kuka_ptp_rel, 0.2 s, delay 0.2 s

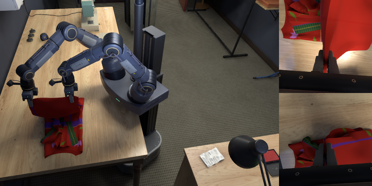R joints -17 52 -16 64 -11 58 41, 642 -153 1025, 17 -1 -98, -48 -87 -7, 4. L joints -41 45 -6 91 -19 56 19, 441 -41 1024, 7 4 -100, -49 -87 -7, 8. Torso joints 589. Base. Camera 725 867 1980, -47 -52 -71, -76 64 4

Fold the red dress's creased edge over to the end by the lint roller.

R: PTP_REL {A1 -0.95, A2 2.05, A3 0.04, A4 -2.65, A5 0.08, A6 0.78, A7 1.18}
R: GRIP(6.0)
L: PTP_REL {A1 1.83, A2 -0.63, A3 -0.30, A4 0.53, A5 -0.36, A6 -0.57, A7 -1.78}
L: GRIP(4.6)
